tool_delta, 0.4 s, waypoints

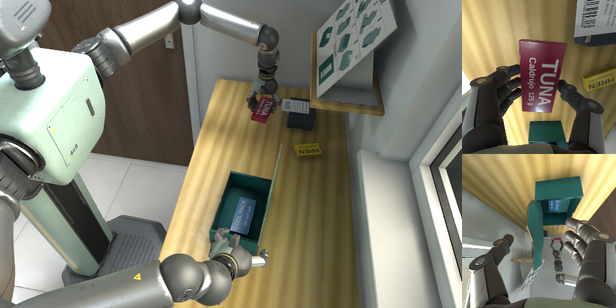R 40 770 358, 30 72 63, -93 7 36, 88, tips 0 -54 145, 23 52 146, 0 52 147, -23 52 147. L 141 876 1000, 1 100 1, 93 -1 -36, 57, tips 0 39 145, 23 -36 146, 0 -36 146, -23 -36 146. Base. Camera 1810, 1 76 65, 100 -1 0

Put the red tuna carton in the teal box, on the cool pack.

R501500500500500500499t500500500i500500500m500500500r500500500 L352523501501500497485t500488498i500507499m500507499r500507499 B500500500
